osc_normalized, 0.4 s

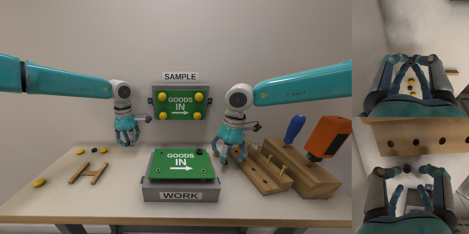R 489 -180 46, 0 -1 -100, -80 60 0, 50, tips 0 -31 123, 31 0 123, 0 32 123, -32 0 123. L 561 188 48, 0 0 -100, -71 -70 0, 15, tips 0 15 122, 15 0 122, 0 -14 122, -14 0 122. Base. Head 0 25. Camera 168 0 347, 91 0 -42, 0 -100 0

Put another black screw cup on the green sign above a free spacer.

[0.000, 0.000, 0.000, 0.000, 0.000, 0.000, 0.21, 0.000, 0.000, 0.000, 0.000, 0.000, 0.000, 0.000, 0.000, 0.000, 0.000, 0.000, 0.000, -0.066, -0.021, 0.206, 0.000, 0.000, 0.000, 0.99, 0.000, 0.000, 0.000, 0.000, 0.000, 0.000, 0.000, 0.000, 0.000, 0.000, 0.000, 0.000, 0.000, 0.000, 0.000, 0.000, 0.000]
